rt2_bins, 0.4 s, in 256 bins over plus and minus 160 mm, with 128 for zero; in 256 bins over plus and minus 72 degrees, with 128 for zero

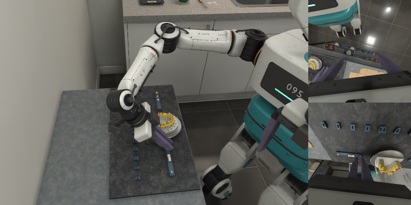R 438 -161 906, -51 27 -82, -47 -88 0, 13. L 322 137 1094, 0 0 -100, 0 100 0, 128. Camera 746 226 1584, -38 -61 -70, -86 51 3

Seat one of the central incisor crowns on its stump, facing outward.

0 128 128 121 128 128 129 230 128 128 128 128 128 128 0
